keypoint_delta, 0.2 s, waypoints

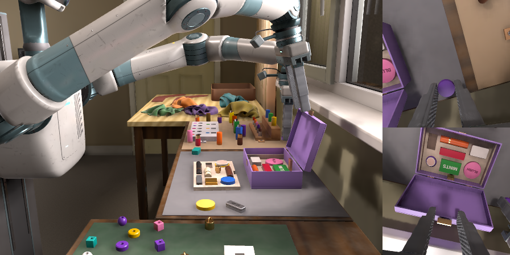R 292 161 901, 25 97 1, -4 0 100, 39. L 305 292 1080, 0 100 0, 20 0 98, 30. Base. Camera 1091, 0 23 97, 100 2 0

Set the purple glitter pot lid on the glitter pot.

R462498481500501509479502506 L472495472508500492493500509 B500500500
